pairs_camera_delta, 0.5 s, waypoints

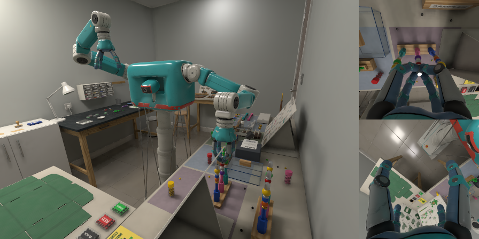R -366 -274 875, 5 95 30, 85 12 -52, 126, tips 0 -73 123, 72 0 123, 0 72 123, -72 0 123. L 163 146 638, 0 97 23, 24 23 -94, 8, tips 0 11 122, 10 0 122, 0 -10 123, -11 0 123. Base. Camera 496, -5 -95 -29

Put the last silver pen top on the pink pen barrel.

R: position x=+0 y=+0 z=+0 | L: position x=-1 y=+2 z=+0 rotation rx=+0.0 ry=+0.9 rz=+0.3 grip=-8 thumb thumb_x=+0 thumb_y=-6 thumb_z=-4 index index_x=-9 index_y=+2 index_z=-5 middle middle_x=+1 middle_y=+8 middle_z=-3 ring ring_x=+9 ring_y=+2 ring_z=-5
